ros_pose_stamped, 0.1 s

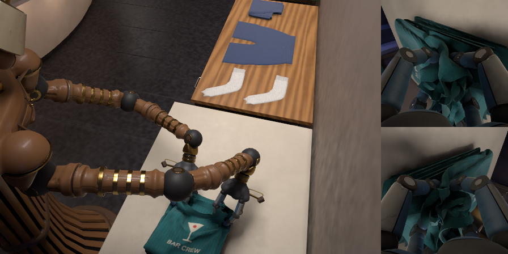R 697 -411 885, -59 -43 -68, -80 20 56, 29, tips 0 -23 178, 24 0 178, 0 25 178, -25 0 179. L 555 -268 886, -44 -58 -68, -19 80 -57, 29, tips 0 24 177, 26 0 178, 0 -25 178, -25 0 178. Base. Camera 325 -988 2131, 25 65 -72, 93 -36 0
right_pose: {position: {x: 0.6969, y: -0.4107, z: 0.8855}, orientation: {x: 0.632, y: -0.665, z: -0.048, w: 0.395}}
right_gripper: {position: 0.0289}
right_thumb: {thumb_x: 0.0000, thumb_y: -0.0232, thumb_z: 0.1780}
right_index: {index_x: 0.0240, index_y: 0.0001, index_z: 0.1779}
right_middle: {middle_x: 0.0001, middle_y: 0.0252, middle_z: 0.1781}
right_ring: {ring_x: -0.0253, ring_y: -0.0004, ring_z: 0.1786}
left_pose: {position: {x: 0.5549, y: -0.2681, z: 0.8855}, orientation: {x: 0.017, y: -0.916, z: 0.314, w: 0.248}}
left_gripper: {position: 0.0292}
left_thumb: {thumb_x: 0.0000, thumb_y: 0.0242, thumb_z: 0.1774}
left_index: {index_x: 0.0260, index_y: 0.0001, index_z: 0.1781}
left_middle: {middle_x: 0.0000, middle_y: -0.0246, middle_z: 0.1778}
left_ring: {ring_x: -0.0247, ring_y: 0.0000, ring_z: 0.1778}
base: {forward: 0.0000, left: 0.0000, turn_left: 0.000}

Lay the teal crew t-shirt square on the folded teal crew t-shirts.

right_pose: {position: {x: 0.6986, y: -0.4097, z: 0.8851}, orientation: {x: 0.632, y: -0.665, z: -0.048, w: 0.395}}
right_gripper: {position: 0.0327}
right_thumb: {thumb_x: 0.0000, thumb_y: -0.0272, thumb_z: 0.1790}
right_index: {index_x: 0.0280, index_y: 0.0001, index_z: 0.1789}
right_middle: {middle_x: 0.0002, middle_y: 0.0282, middle_z: 0.1791}
right_ring: {ring_x: -0.0283, ring_y: -0.0003, ring_z: 0.1786}
left_pose: {position: {x: 0.5565, y: -0.2662, z: 0.8855}, orientation: {x: 0.017, y: -0.916, z: 0.315, w: 0.248}}
left_gripper: {position: 0.0347}
left_thumb: {thumb_x: 0.0000, thumb_y: 0.0287, thumb_z: 0.1794}
left_index: {index_x: 0.0285, index_y: 0.0001, index_z: 0.1790}
left_middle: {middle_x: 0.0000, middle_y: -0.0280, middle_z: 0.1788}
left_ring: {ring_x: -0.0282, ring_y: 0.0000, ring_z: 0.1788}
base: {forward: 0.0001, left: 0.0000, turn_left: 0.000}
